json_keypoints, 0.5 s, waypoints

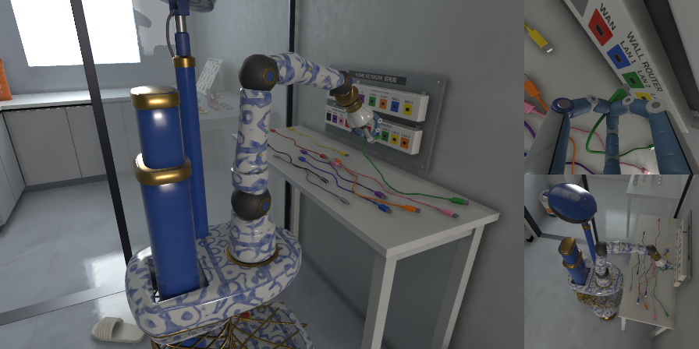R 558 93 117, 63 0 -78, 33 -91 26, 1, tips 0 -10 133, 5 3 131, -8 6 134. Base. Camera -236 -756 443, 37 84 -39, 91 -40 -1
{"arm": {"points": [482.1, 92.5, 210.1, 554.1, 102.5, 114.0, 560.9, 83.6, 119.4], "thumb": [0.0, -9.6, 133.3], "index": [4.9, 2.7, 130.5], "middle": [-7.9, 6.0, 133.7]}, "base": [0.0, 0.0, 0.000]}

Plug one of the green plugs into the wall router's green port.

{"arm": {"points": [499.5, 95.3, 210.3, 571.9, 101.5, 114.2, 578.0, 83.3, 119.8], "thumb": [0.0, -2.0, 127.8], "index": [-0.2, -0.3, 126.5], "middle": [1.0, -0.9, 126.6]}, "base": [0.1, 0.1, 0.000]}
